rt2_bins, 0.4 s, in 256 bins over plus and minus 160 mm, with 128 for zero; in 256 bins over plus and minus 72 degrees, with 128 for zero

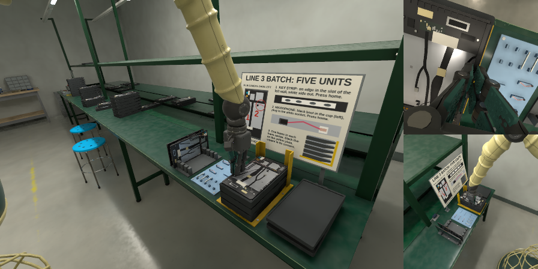R 717 -346 97, 0 -1 -100, 21 98 -1, 6. Camera 192 -614 503, 71 57 -41, 59 -80 -9

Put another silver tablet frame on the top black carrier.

0 128 128 128 128 129 128 209
